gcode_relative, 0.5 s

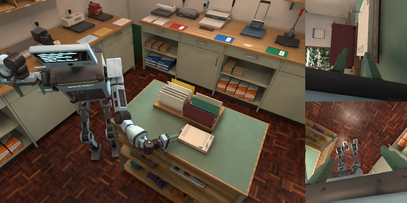R 382 -202 434, 0 0 -100, 0 -100 0, 110. L 541 612 66, -31 94 -12, -5 -15 -99, 36. Base. Camera 1313 334 1166, -72 11 -69, 15 99 0

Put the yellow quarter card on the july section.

T2 G91 G1 X-24.0 Y-5.0 Z95.5 A-5.5 B-7.3 C1.1 S13.1
